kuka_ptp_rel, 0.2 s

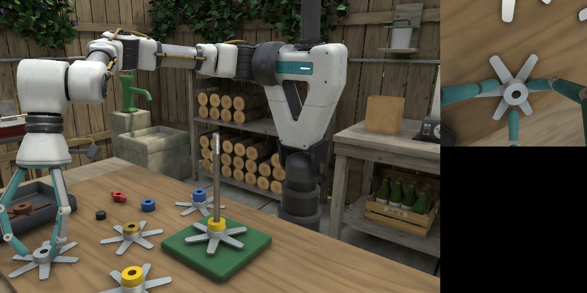R joints 103 28 -104 85 93 -66 17, 740 -68 35, 21 17 -96, 73 63 27, 46, tips 0 -30 200, 26 15 199, -26 15 199. Torso joints 291. Base. Camera 873 512 376, -67 -68 -29, -71 70 -1

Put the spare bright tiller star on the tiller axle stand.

PTP_REL {A1 -0.17, A2 -0.01, A3 0.11, A4 -0.27, A5 0.15, A6 -0.10, A7 -0.25}
GRIP(46.1)
